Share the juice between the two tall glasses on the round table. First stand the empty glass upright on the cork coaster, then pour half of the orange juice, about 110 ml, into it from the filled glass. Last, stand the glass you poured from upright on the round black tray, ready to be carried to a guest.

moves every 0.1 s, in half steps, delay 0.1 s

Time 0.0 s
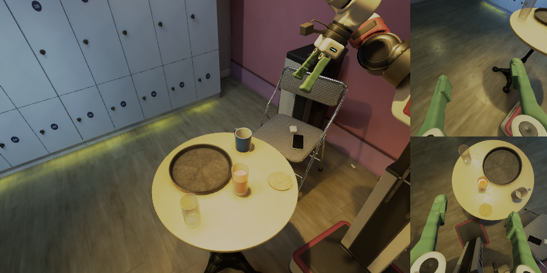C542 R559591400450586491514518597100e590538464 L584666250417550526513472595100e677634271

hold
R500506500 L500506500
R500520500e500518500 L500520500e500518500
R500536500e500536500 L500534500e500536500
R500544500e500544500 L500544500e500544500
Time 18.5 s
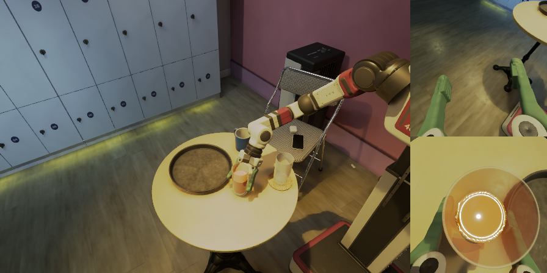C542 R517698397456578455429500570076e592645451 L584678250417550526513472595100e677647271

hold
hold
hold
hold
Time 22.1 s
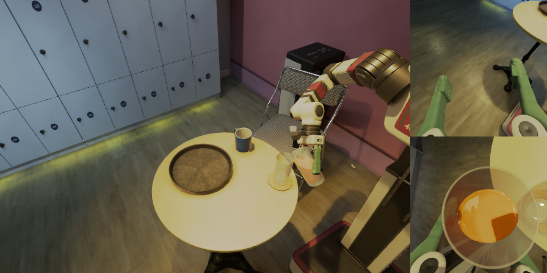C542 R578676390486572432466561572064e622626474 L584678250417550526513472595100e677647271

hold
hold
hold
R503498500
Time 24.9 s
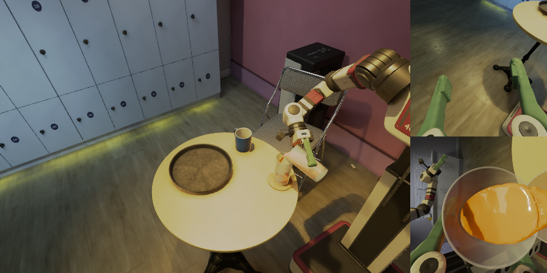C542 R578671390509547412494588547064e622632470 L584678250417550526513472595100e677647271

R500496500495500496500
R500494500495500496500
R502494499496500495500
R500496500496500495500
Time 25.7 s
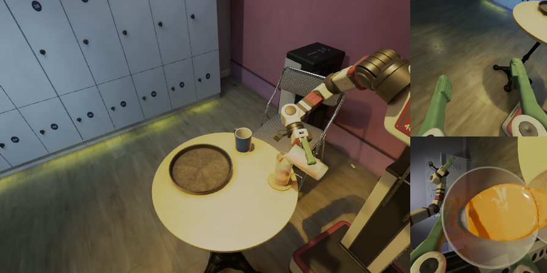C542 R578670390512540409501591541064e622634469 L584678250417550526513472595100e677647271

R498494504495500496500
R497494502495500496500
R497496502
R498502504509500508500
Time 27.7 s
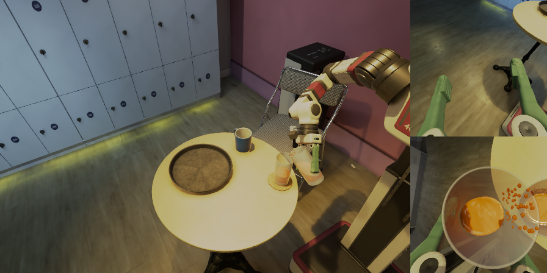C542 R578676391489571430468564570064e621625474 L584678250417550526513472595100e677647271

hold
hold
hold
R502498499502500503500
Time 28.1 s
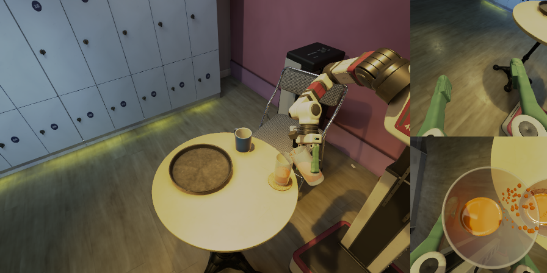C542 R578676391489571430468564570064e621625474 L584678250417550526513472595100e677647271

R503500498505500506500
R506500498507500510500
R508502497511498511500
R506502495517498515500
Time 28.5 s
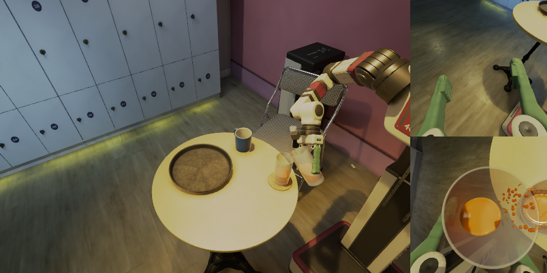C542 R578676390485573433465560572064e621625474 L584678250417550526513472595100e677647271

R504502492517500519500
R491502489517502519500
R476498485518504517500
R450494478514508512500
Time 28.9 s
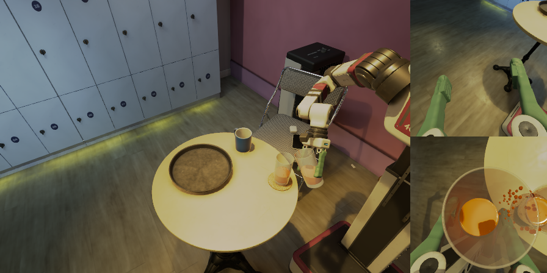C542 R578677388474578443458544579064e622629472 L584678250417550526513472595100e677647271

R426492469510510507500
R409490464508512504500
R401488463506514505500
R401488463506514505500
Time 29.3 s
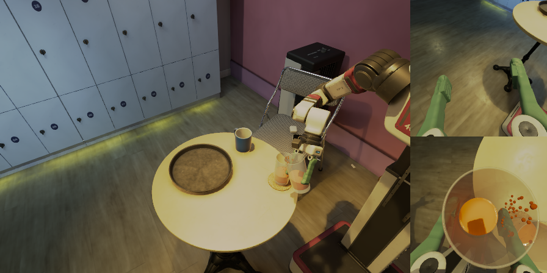C542 R563676382465581452462534586064e609642461 L584678250417550526513472595100e677647271

R404488463506514505500
R403488466506514505500
R401488470509514506500
R400490481509514506500
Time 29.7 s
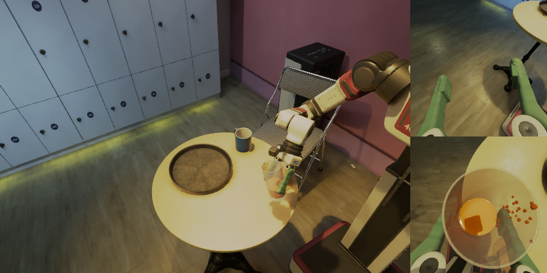C542 R541674374458582461470528591064e592650444 L584678250417550526513472595100e677647271

R398492492508516507500
R400492508508518507500
R405494525510518507500 L501498502
R412498540510516507500
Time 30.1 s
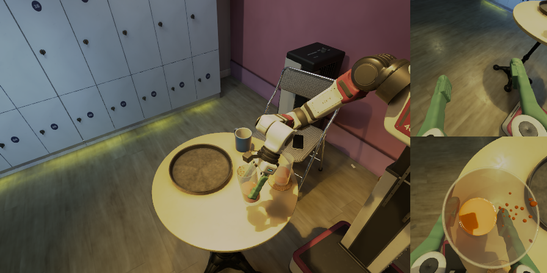C542 R519672371452583472481521596064e578648433 L584679250417550526513472595100e677647271

R419500552508516507500
R429502565508516507500
R440504573508514507500
R450504579509514506500
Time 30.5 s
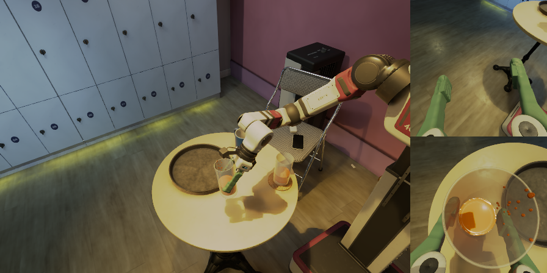C542 R501673382446582484492514599064e570642434 L584678250417550526513472595100e677647271

R455504582509512506500
R460506583506512505500
R463508584506512505500
R463508584508512504500
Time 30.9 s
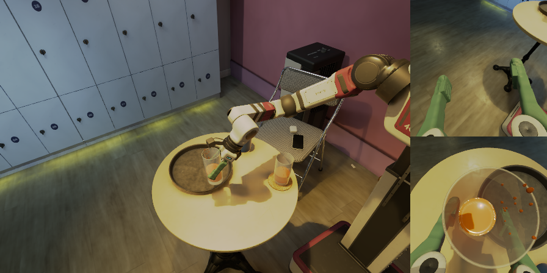C542 R490675399442581494501509600064e568636440 L584678250417550526513472595100e677647271

R464506585508512504500
R464506585506510505500
R466508581506510505500
R470514576506510505500
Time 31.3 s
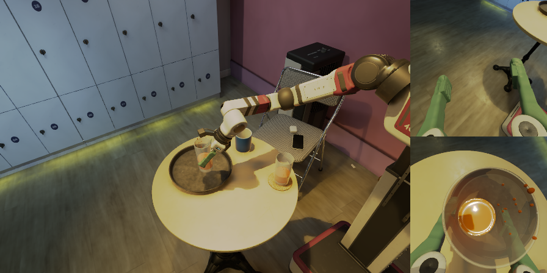C542 R481677416440580503510504599064e567632445 L584678250417550526513472595100e677647271

R473522566506510505500
R482534546
R492542526504502502500
R497534512503502500500
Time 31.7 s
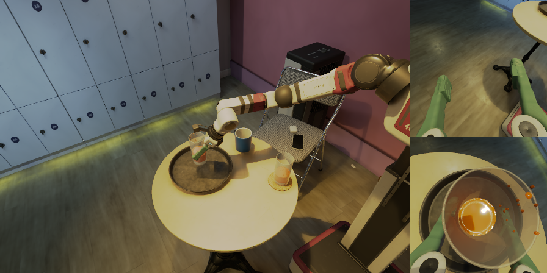C542 R475682430438578509516501599064e565630444 L584678250417550526513472595100e677647271

R501520504
R504508502
hold
hold
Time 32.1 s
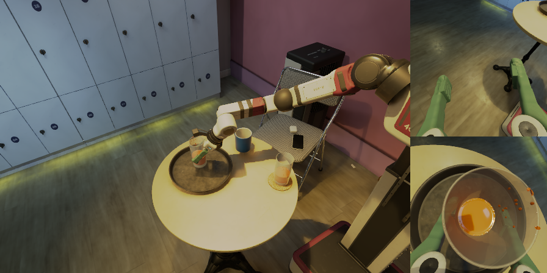C542 R475688431439578511517500599064e565632442 L584678250417550526513472595100e677647271

hold
R500498500
hold
R502502499
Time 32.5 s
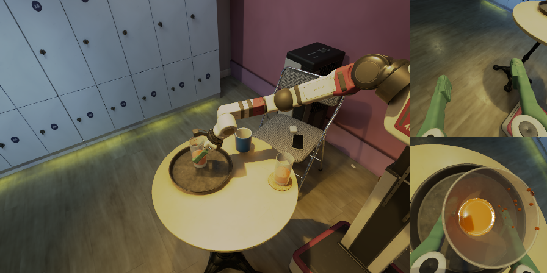C542 R475688432439578511517500599064e565632442 L584678250417550526513472595100e677647271

R502508499
R502520499
R502530499
R503530500
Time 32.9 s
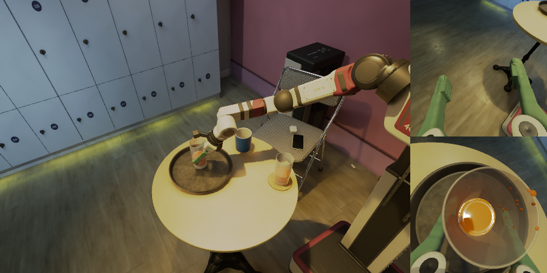C542 R474691431439578510517500599064e565633440 L584678250417550526513472595100e677647271

R503520500
R504512499
R503506500
hold
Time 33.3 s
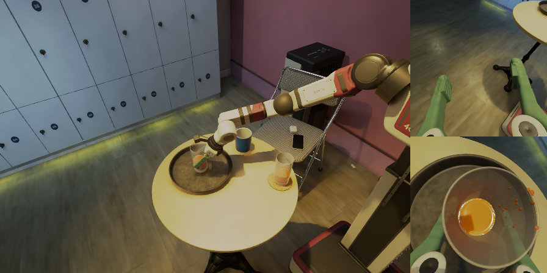C542 R475697431438578511517500599064e565634438 L584678250417550526513472595100e677647271

hold
R500502500
hold
hold
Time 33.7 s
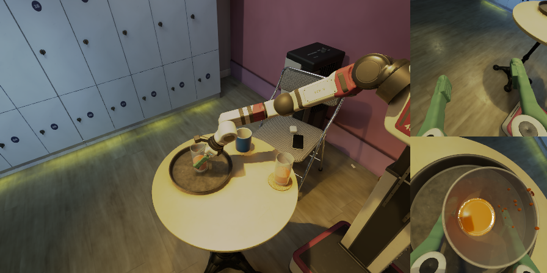C542 R475697431438578510517500599064e564634438 L584678250417550526513472595100e677647271

R500498500500500500500
hold
hold
hold
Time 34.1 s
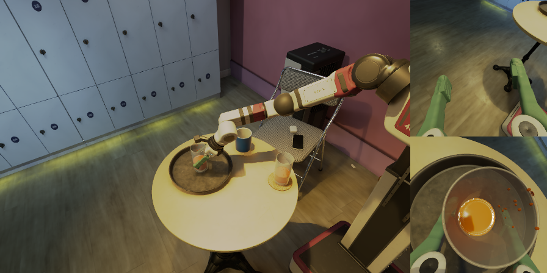C542 R475697431438578510517500599064e565634438 L584678250417550526513472595100e677647271

R502498499
hold
hold
hold
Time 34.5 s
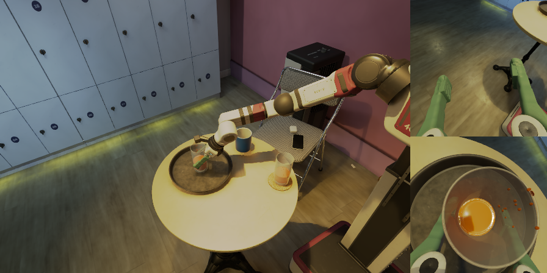C542 R475697431438578511517500599064e565634438 L584678250417550526513472595100e677647271

R500500500500500500536
hold
hold
hold
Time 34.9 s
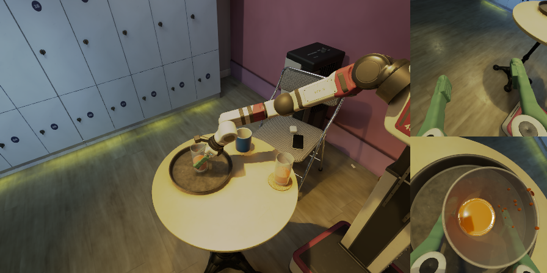C542 R475697431438578510517500599065e565634438 L584678250417550526513472595100e677647271

hold
hold
hold
hold
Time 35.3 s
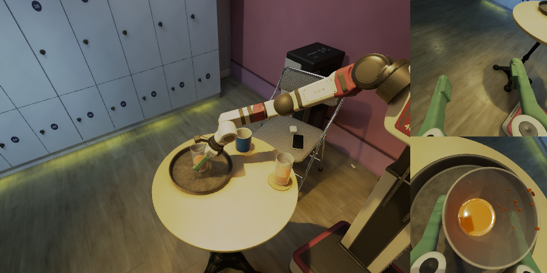C542 R475697431438578510517500599098e565634438 L584678250417550526513472595100e677647271

R501498502
R504492499
R509484498
R519464498
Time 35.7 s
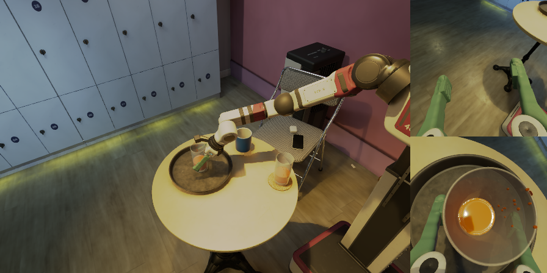C542 R475696431438578510517500599100e565634439 L584678250417550526513472595100e677647271

R526446495
R534434494
R538428494
R541424491
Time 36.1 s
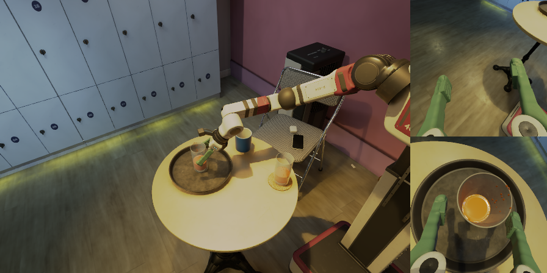C542 R481685430438577511517500599100e570632447 L584678250417550526513472595100e677647271

R544424492
R553428490
R560434489
R560444489
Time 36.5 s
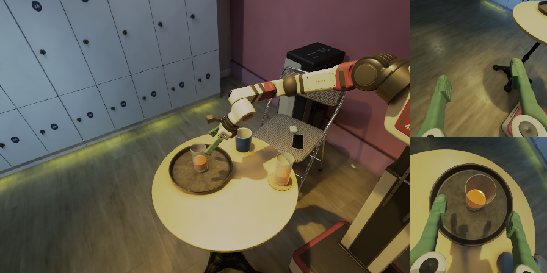C542 R491669429438577511517500599100e574624459 L584678250417550526513472595100e677647271

R551458491
R535472493
R519484495
R507492500
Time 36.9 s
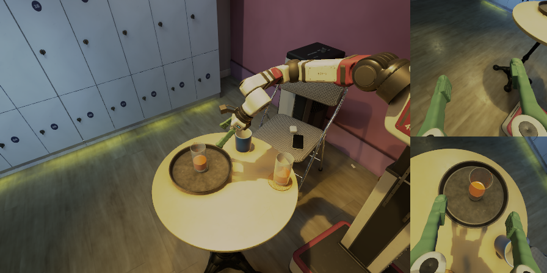C542 R502659427438577511517500599100e576614466 L584678250417549526513472595100e677647271

hold
R500500500
hold
hold
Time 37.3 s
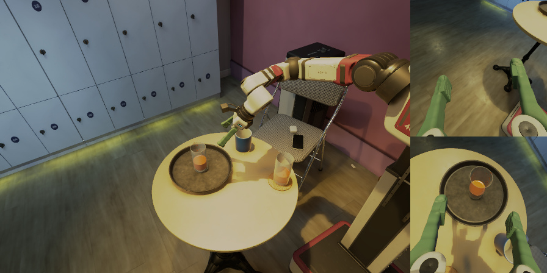C542 R503658427438578510517500599100e576612466 L584678250417550526513472595100e677647271

hold
R498500501
hold
hold
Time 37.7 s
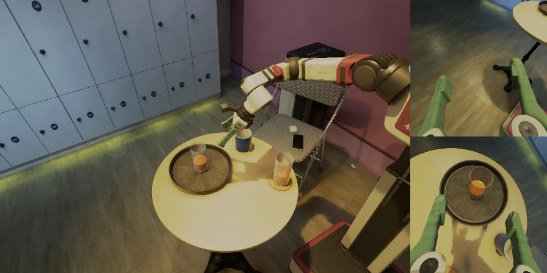C542 R503658427438578510517500599100e576612466 L584678250417550526513472595100e677647271

R499498498
hold
R500500500
hold
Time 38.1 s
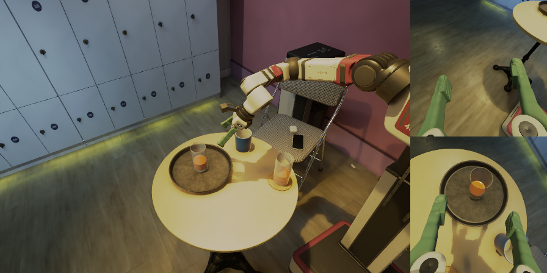C542 R503658427438578510517500599100e576612466 L584678250417550526513472595100e677647271

hold
hold
hold
hold
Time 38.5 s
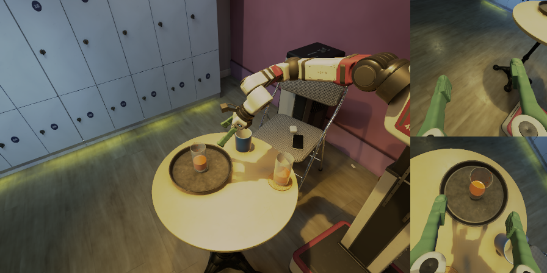C542 R503658427438578510517500599100e576612466 L584678250417550526513472595100e677647271

hold
hold
hold
hold
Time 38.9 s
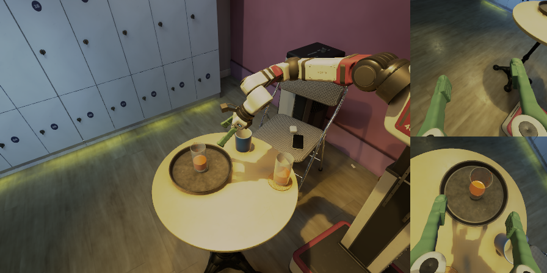C542 R503658427438578510517500599100e576612466 L584678250417550526513472595100e677647271

hold
hold
hold
hold
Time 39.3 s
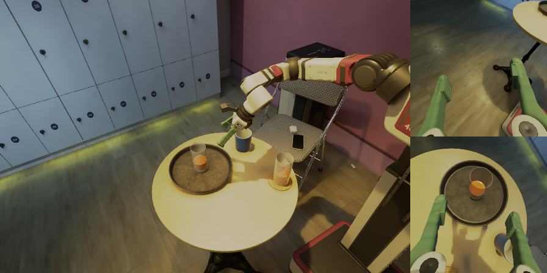C542 R503658427438578510517500599100e576612466 L584678250417550526513472595100e677647271

done
